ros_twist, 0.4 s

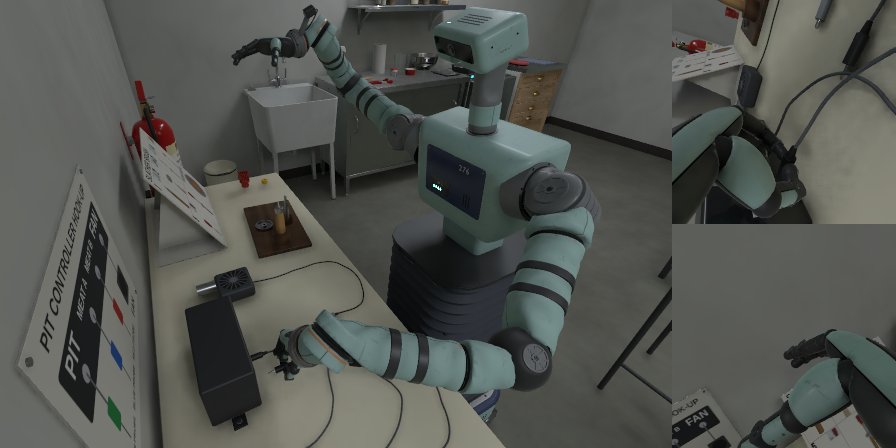R 463 -324 499, 68 65 -33, 70 -71 7, 81, tips 13 -10 103, 18 89 104, 3 90 105. L 611 141 37, 41 -2 -91, 4 100 0, 2, tips 15 -28 90, 15 -48 92, 5 -37 53. Base. Camera 697 530 625, -38 -74 -56, -89 46 0

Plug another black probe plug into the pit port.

right_twist: {linear: {x: 0.000, y: 0.000, z: 0.000}, angular: {x: 0.00, y: 0.00, z: 0.00}}
right_gripper: {position: 0.081}
right_thumb: {thumb_x: 0.000, thumb_y: 0.000, thumb_z: 0.000}
right_index: {index_x: 0.000, index_y: 0.000, index_z: 0.000}
right_middle: {middle_x: 0.000, middle_y: 0.000, middle_z: 0.000}
left_twist: {linear: {x: 0.020, y: -0.002, z: -0.007}, angular: {x: 0.00, y: 0.00, z: 0.00}}
left_gripper: {position: 0.000}
left_thumb: {thumb_x: -0.002, thumb_y: 0.006, thumb_z: 0.002}
left_index: {index_x: 0.000, index_y: -0.006, index_z: 0.003}
left_middle: {middle_x: 0.000, middle_y: 0.000, middle_z: 0.000}
cmd_vel: {linear: {x: 0.000, y: 0.000}, angular: {z: 0.000}}
